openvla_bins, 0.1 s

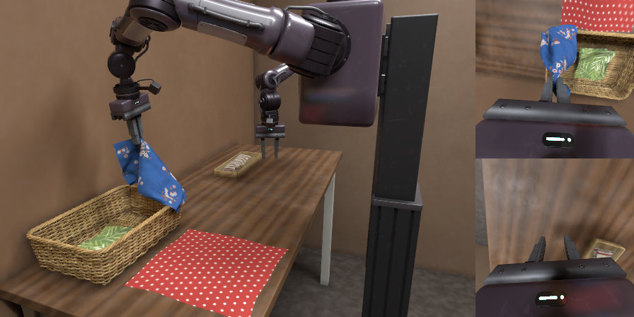R 125 -13 1335, 3 96 28, -100 2 2, 37. L -282 -55 971, 9 91 41, -39 41 -83, 8. Base. Camera 489, -3 -96 -29

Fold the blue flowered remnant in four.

128 128 128 128 128 128 85 127 128 128 128 128 128 14 128 128 128
